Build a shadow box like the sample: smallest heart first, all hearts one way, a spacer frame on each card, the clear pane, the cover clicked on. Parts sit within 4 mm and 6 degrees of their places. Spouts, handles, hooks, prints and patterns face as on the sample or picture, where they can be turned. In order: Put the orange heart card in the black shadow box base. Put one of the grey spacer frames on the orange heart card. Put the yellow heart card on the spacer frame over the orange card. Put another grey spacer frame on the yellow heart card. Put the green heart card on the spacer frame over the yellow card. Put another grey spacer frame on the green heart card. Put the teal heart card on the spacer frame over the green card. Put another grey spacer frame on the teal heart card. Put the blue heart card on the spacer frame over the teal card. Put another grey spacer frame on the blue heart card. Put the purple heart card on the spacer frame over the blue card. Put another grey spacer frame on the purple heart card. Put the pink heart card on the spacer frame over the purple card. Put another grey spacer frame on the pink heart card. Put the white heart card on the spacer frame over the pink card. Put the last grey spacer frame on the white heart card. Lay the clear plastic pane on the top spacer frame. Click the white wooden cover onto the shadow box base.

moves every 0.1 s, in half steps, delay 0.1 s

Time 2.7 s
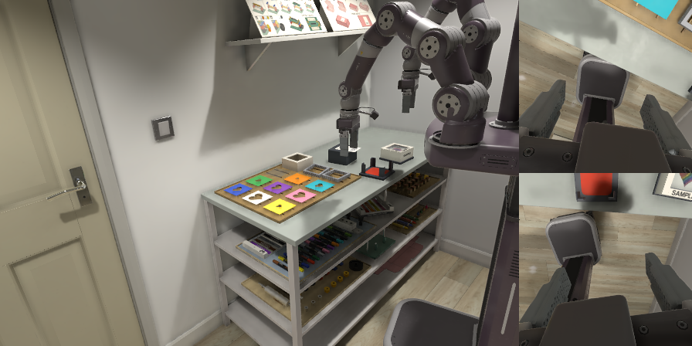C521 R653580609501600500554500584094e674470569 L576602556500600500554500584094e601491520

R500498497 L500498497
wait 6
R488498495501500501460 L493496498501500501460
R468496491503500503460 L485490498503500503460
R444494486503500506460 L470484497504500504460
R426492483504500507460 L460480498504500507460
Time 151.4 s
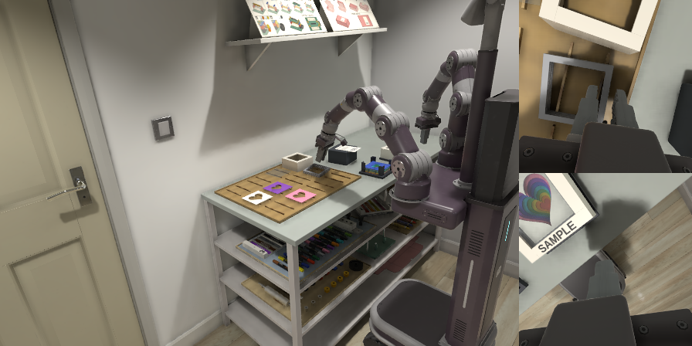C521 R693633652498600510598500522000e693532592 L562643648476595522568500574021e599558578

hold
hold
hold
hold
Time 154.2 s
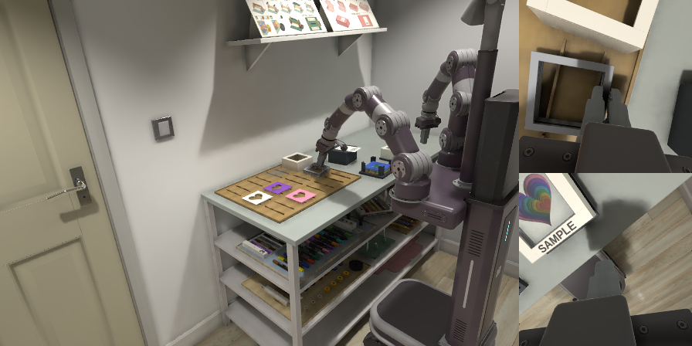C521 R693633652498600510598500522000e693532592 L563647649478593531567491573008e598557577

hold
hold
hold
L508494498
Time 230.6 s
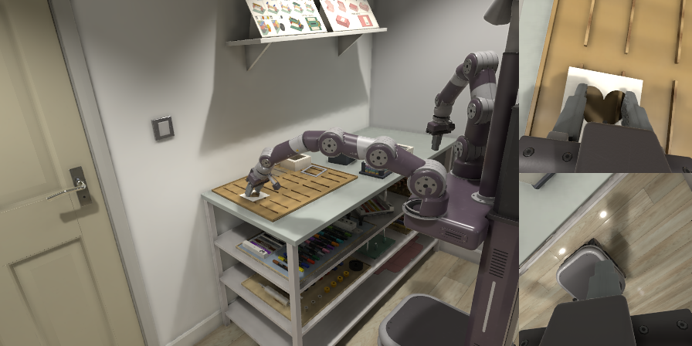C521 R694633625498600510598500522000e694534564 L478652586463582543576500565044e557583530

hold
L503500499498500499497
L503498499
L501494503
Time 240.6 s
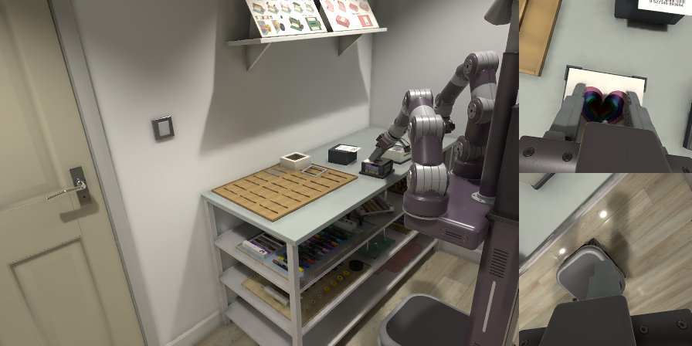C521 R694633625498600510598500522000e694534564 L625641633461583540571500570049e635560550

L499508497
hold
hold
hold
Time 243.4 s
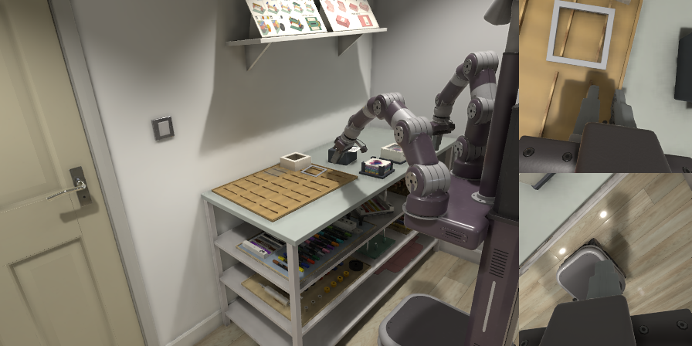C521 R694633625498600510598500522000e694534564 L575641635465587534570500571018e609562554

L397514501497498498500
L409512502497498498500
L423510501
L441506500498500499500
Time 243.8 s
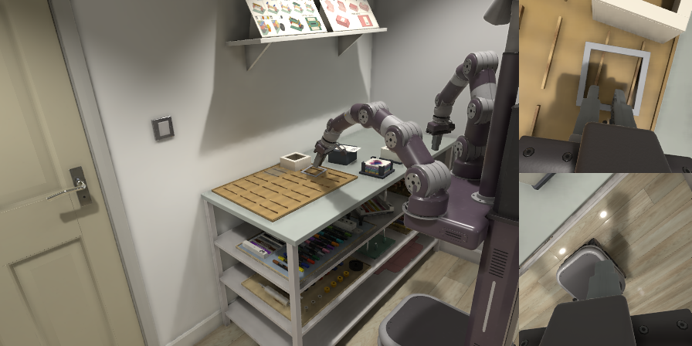C521 R694633625498600510598500522000e694534564 L554645635468589531570500572018e598570557

L458504499
L474502500
L485502498
L494500498
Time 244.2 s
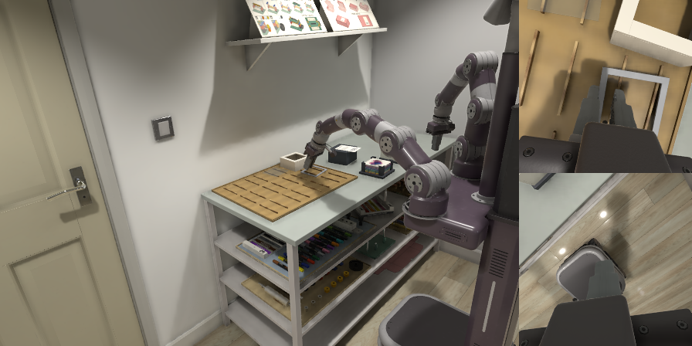C521 R694633625498600510598500522000e694534564 L545646636469590530570500572018e592576558

L498498499
hold
hold
hold
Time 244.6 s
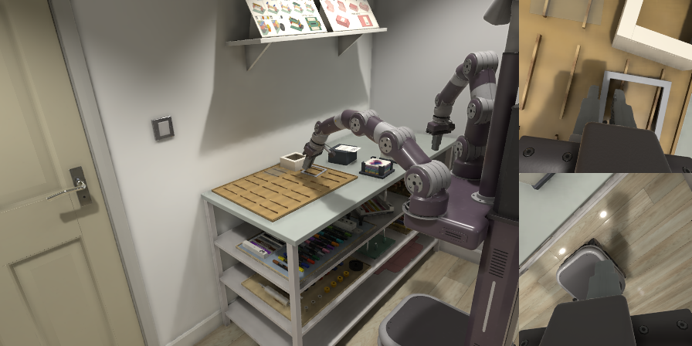C521 R694633625498600510598500522000e694534564 L544646636468590531570500572018e591576558

hold
hold
hold
hold
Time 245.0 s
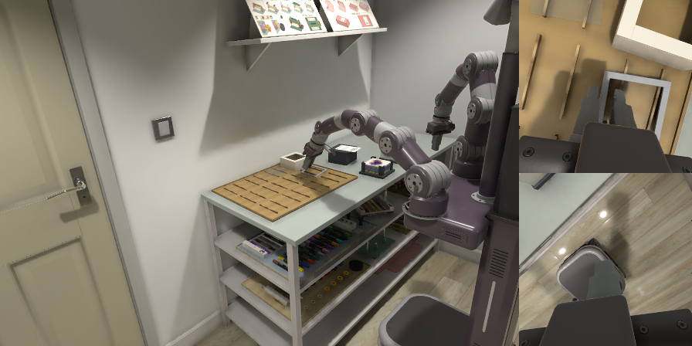C521 R694633625498600510598500522000e694534564 L544646636468590531570500572018e592576558

hold
hold
L502500497504500498500
L503504495507500497500
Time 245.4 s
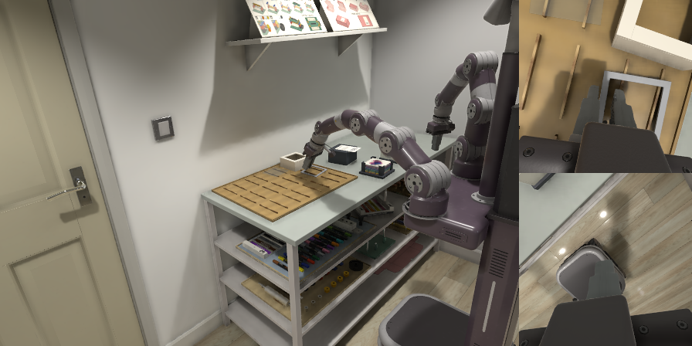C521 R694633625498600510598500522000e694534564 L544646636468590531570500572018e592576558

L503510492512500496500
L501514491514498497500
L501520491511498497500
L502522494
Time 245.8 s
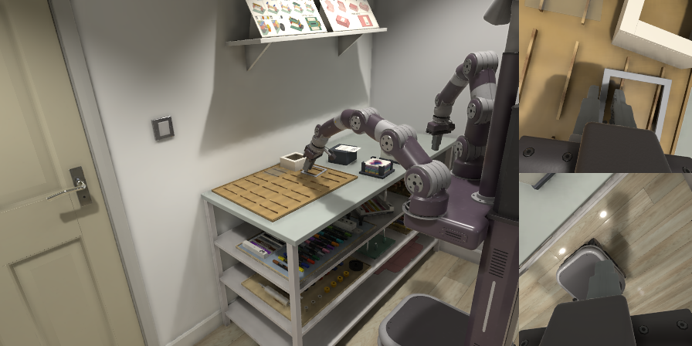C521 R694633625498600510598500522000e694534564 L544649635470588537570494572018e591574556

L499518497
L501512498
hold
hold
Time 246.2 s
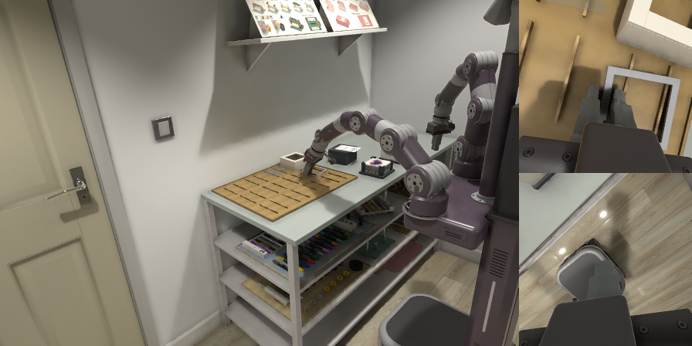C521 R694633625498600510598500522000e694534564 L544653635470587538569492572018e591575556

hold
L499498497500500500490
hold
hold
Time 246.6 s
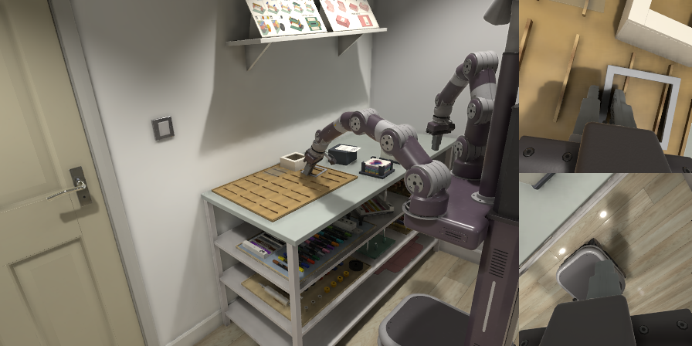C521 R694633625498600510598500522000e694534564 L544653635470587538569492572018e591575556

hold
hold
hold
hold
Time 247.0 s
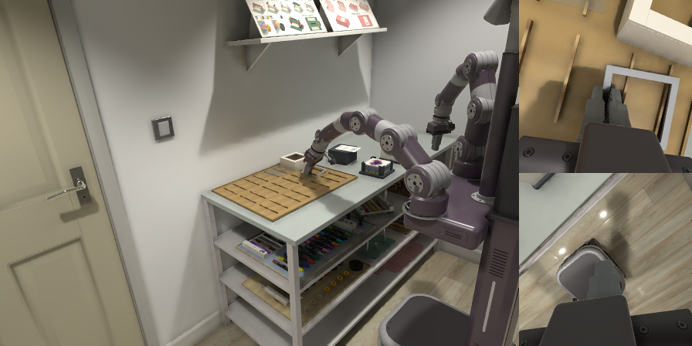C521 R694633625498600510598500522000e694534564 L544653635470587538569492572008e591575556

L501484498
L504470498
L521460492
L545460486
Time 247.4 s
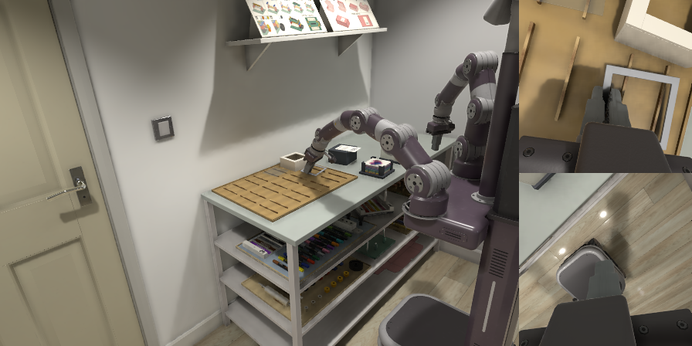C521 R694633625498600510598500522000e694534564 L544650635470587539569492572008e591573555

L573460478497502501500
L595464470494502501500
L607466466
L611470466496500500500
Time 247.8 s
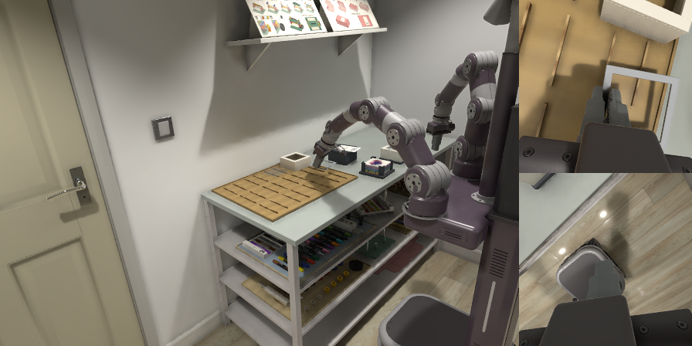C521 R694633625498600510598500522000e694534564 L558643631470588538570493571008e599562551

L614476465493500500500
L614482465493500500500
L614486465493500500500
L612490464
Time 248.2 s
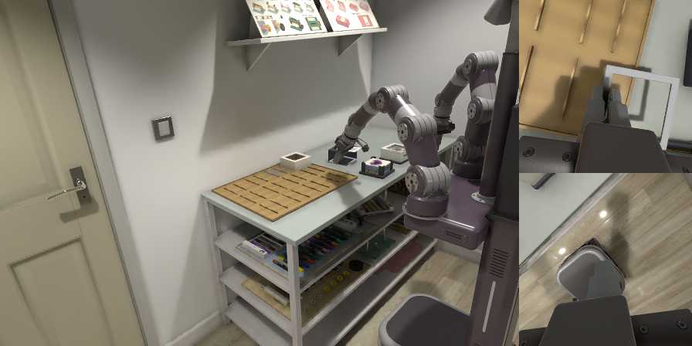C521 R694633625498600510598500522000e694534564 L584637624469589534570497571008e615552544

L604494466496502500500
L593496469496502500500
L572498477496500500500
L551498483496500500500
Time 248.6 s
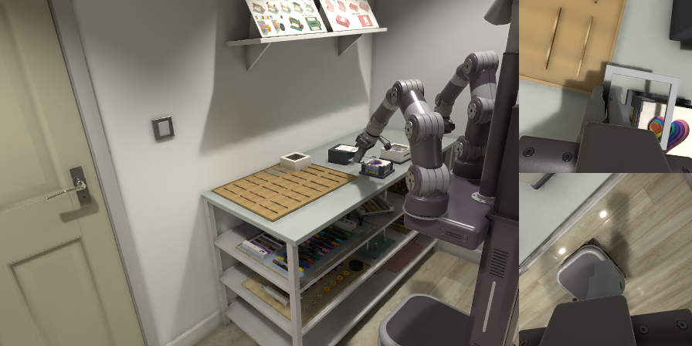C521 R694633625498600510598500522000e694534564 L602636618469589532570499571008e622549540

L534500488
L520500491
L510500495
hold
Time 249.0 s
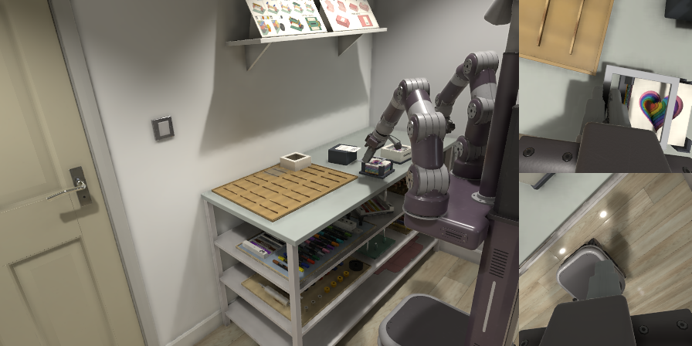C521 R694633625498600510598500522000e694534564 L611636616468590531570501571008e626548539

hold
hold
hold
hold
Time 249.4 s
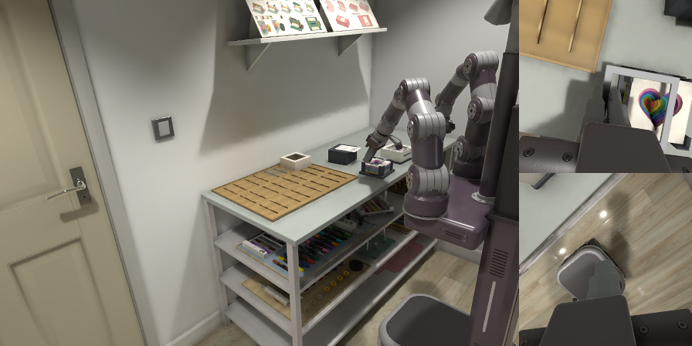C521 R694633625498600510598500522000e694534564 L611636616469590531571500571008e626548539

hold
L507498504
L516500515
L529504525
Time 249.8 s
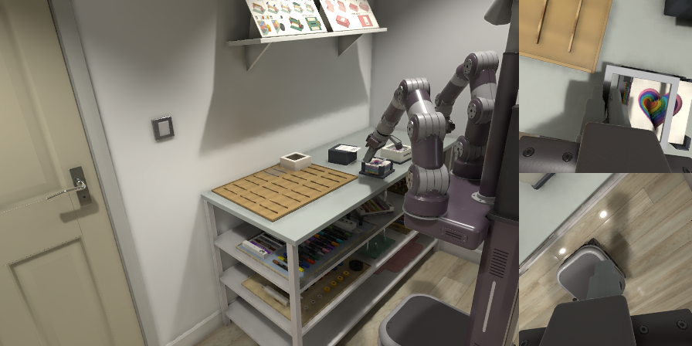C521 R694633625498600510598500522000e694534564 L611636616469590531570500571008e626549539

L536506532500498500500
L532512527
L520518517
L509520508
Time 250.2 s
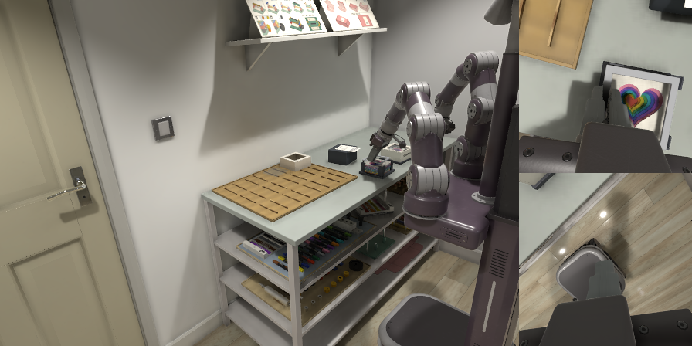C521 R694633625498600510598500522000e694534564 L618638622468590530570501572008e629553545

L502518501
L499512497
L499508497
hold
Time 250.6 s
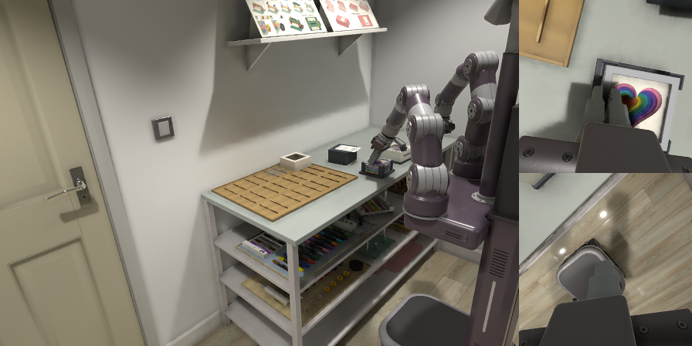C521 R694633625498600510598500522000e694534564 L619642623468590530570501572008e630555547

hold
L499498497501500498500
hold
hold
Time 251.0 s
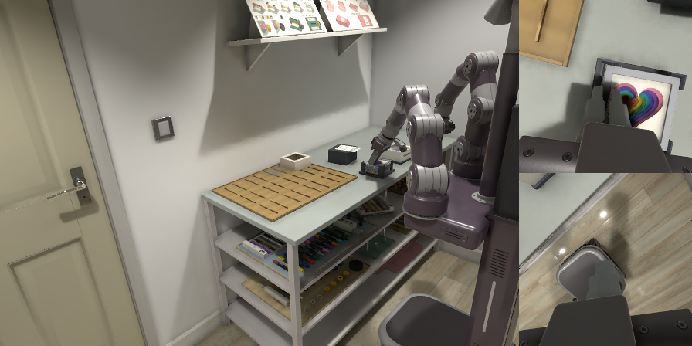C521 R694633625498600510598500522000e694534564 L619642623469590530570500572008e630555547

hold
L501498498500500500509
hold
hold
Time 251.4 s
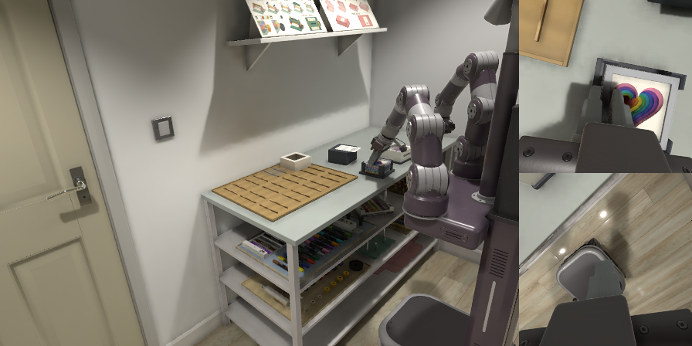C521 R694633625498600510598500522000e694534564 L619642623469590530570500572017e630555547

hold
hold
hold
hold
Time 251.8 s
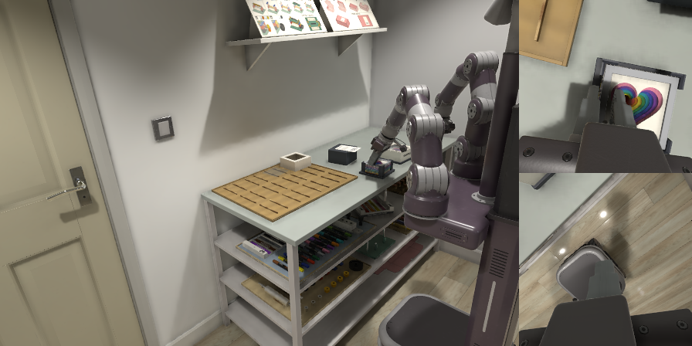C521 R694633625498600510598500522000e694534564 L619642623469590530570500572017e630555547

hold
hold
hold
R499486497 L498486499
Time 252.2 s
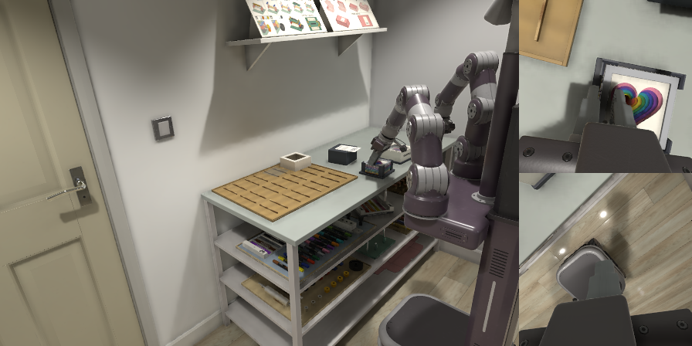C521 R694633625498600510598500522000e694534564 L619642623469590530570500572017e630555547

R496474500e500490493 L496474500e499498497
R475472506503496499500 L486470500502500501500
R453478515506492502500e498498499 L476474504e491484499
R431488523508488503500 L464482508502500501500
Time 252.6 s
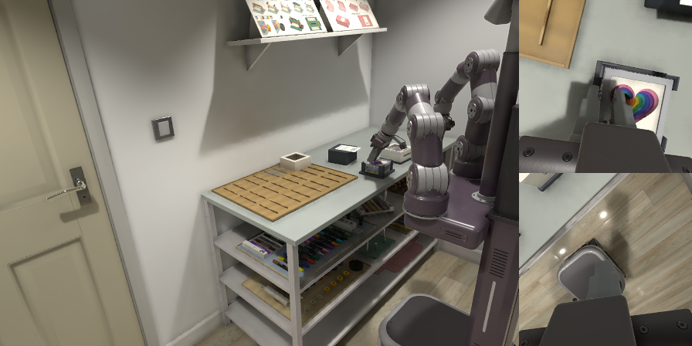C521 R692630625498599510597500523000e694532563 L618638624469590531570500572017e629554545

R417496530510488504500 L456490510
R405500535511486505500 L449494510502498501500
R398502535511484505500 L448494512502498504500
R392504536512482507500 L445494513
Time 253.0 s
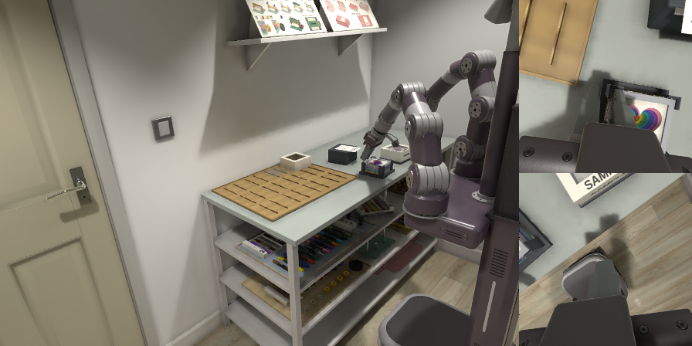C521 R676628632496599516595499531000e691533566 L609636626468590531570500572017e625553546

R388504538512482507500 L442494513
R387504540512482507500 L439494514503500502500
R386502539514482509500 L441494515
R387504537514482509500 L442494513503498502500
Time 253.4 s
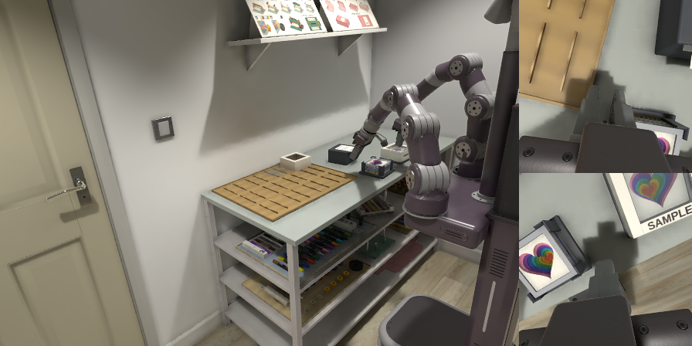C521 R651630641489597523590499544000e682536577 L596635630466588532569500572017e619555549

R388502538514482509500 L442494513
R388504538511482509500 L440496512502500504500
R387504540512482510500 L442494513502500504500
R387504540512482510500 L442494513
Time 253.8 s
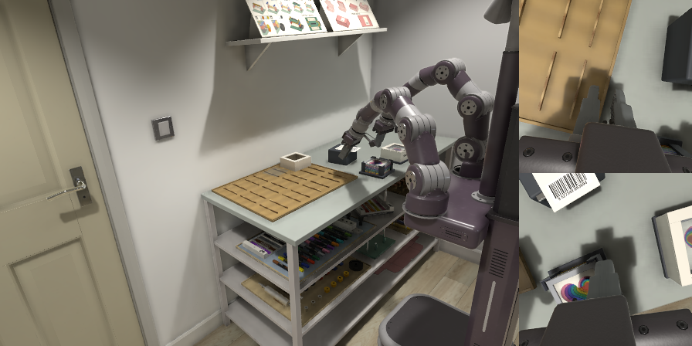C521 R631631648482594529584500554000e675540583 L585635632465588533569500573017e615556550

R388502538512480510500 L442492513503498502500
R388502538512480510500 L440494512
R388502538512482510500 L442494513502500504500
R400504534510484511500 L448494512
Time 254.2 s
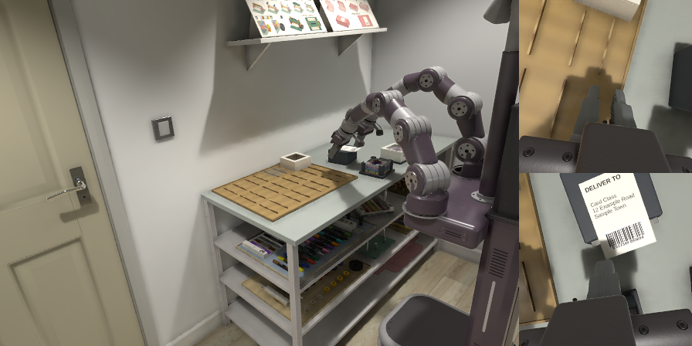C521 R609632657473591533577500564000e664547591 L573634636464587534568500573017e609559553

R413502530508486510500 L456494510503498502500
R434500522507488507500 L467496508
R453498515506492506500 L476496504
R471498508504494505500 L485496502
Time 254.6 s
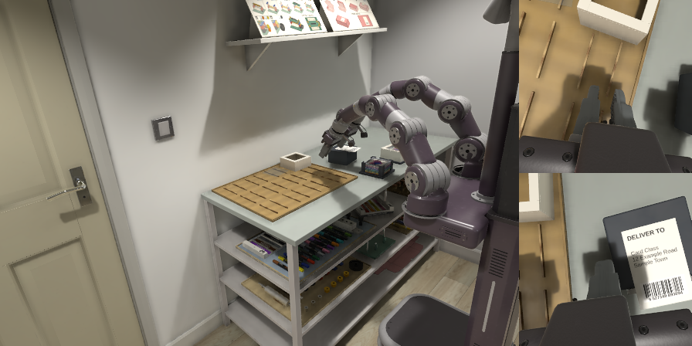C521 R590633664465587534570500571000e655556597 L563633638463586535568500573017e605563555

R482498505 L493496500
L497498498
hold
hold
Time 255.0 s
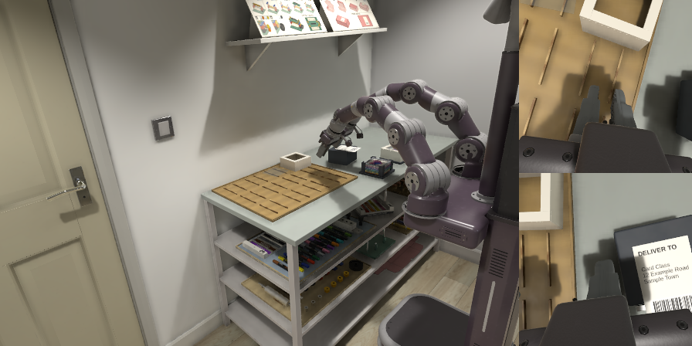C521 R586633665463586535568500573000e652558598 L561633639463586535568500573017e604564555

L501498498
hold
B503506500
B509516500
